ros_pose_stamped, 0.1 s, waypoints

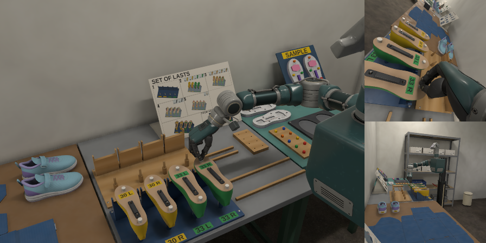R 510 133 135, 0 0 -100, 36 93 0, 0, tips 15 43 123, 23 50 125, 6 50 125, -10 41 57, -21 41 52. Base. Camera -244 702 880, 71 -46 -53, -56 -83 -3
pose: {position: {x: 0.5103, y: 0.1327, z: 0.1345}, orientation: {x: 0.182, y: 0.983, z: 0.001, w: 0.001}}
gripper: {position: 0.0000}
thumb: {thumb_x: 0.0151, thumb_y: 0.0425, thumb_z: 0.1232}
index: {index_x: 0.0234, index_y: 0.0496, index_z: 0.1250}
middle: {middle_x: 0.0063, middle_y: 0.0500, middle_z: 0.1251}
ring: {ring_x: -0.0099, ring_y: 0.0411, ring_z: 0.0569}
little: {little_x: -0.0213, little_y: 0.0409, little_z: 0.0516}
base: {forward: 0.0000, left: 0.0000, turn_left: 0.000}

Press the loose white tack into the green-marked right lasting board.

pose: {position: {x: 0.5092, y: 0.1320, z: 0.1185}, orientation: {x: 0.181, y: 0.984, z: -0.001, w: 0.000}}
thumb: {thumb_x: 0.0160, thumb_y: 0.0511, thumb_z: 0.1201}
index: {index_x: 0.0226, index_y: 0.0450, index_z: 0.1233}
middle: {middle_x: 0.0058, middle_y: 0.0443, middle_z: 0.1224}
ring: {ring_x: -0.0100, ring_y: 0.0431, ring_z: 0.0556}
little: {little_x: -0.0209, little_y: 0.0412, little_z: 0.0509}
base: {forward: -0.0001, left: 0.0009, turn_left: 0.001}
